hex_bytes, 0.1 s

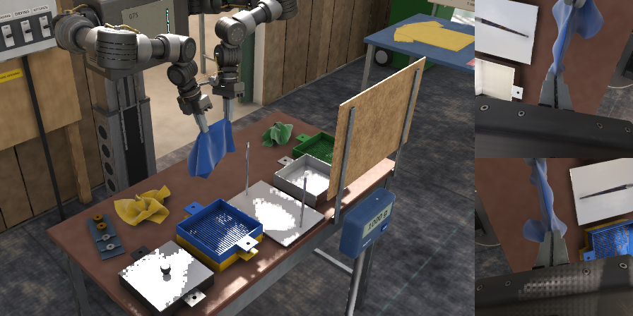R -103 817 1411, 28 96 0, 70 -21 -68, 2. L -24 817 1491, 1 96 -28, -70 21 68, 2. Base. Camera 1049, 0 55 83, 100 -1 0

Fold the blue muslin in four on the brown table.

8048047E8800800800FFF8037FA7E3800800800FFF800800800
